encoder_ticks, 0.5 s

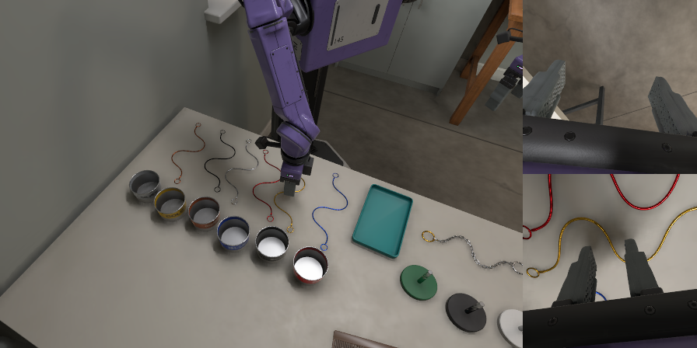R joints 153 29 -12 121 -29 -36 -29, 400 -375 36, 0 1 -100, -73 68 1, 34. L joints 154 2 9 96 12 -68 29, 521 197 198, 0 0 -100, 0 100 0, 94. Torso joints 696. Camera 799 -687 753, -53 29 -80, 48 88 0
3787,2375,1910,3424,1714,1642,1723,34,3796,2067,2150,3140,2189,1270,2383,94,696

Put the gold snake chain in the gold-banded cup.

3779,2377,1904,3425,1695,1658,1708,31,3795,2067,2150,3140,2189,1270,2383,94,696
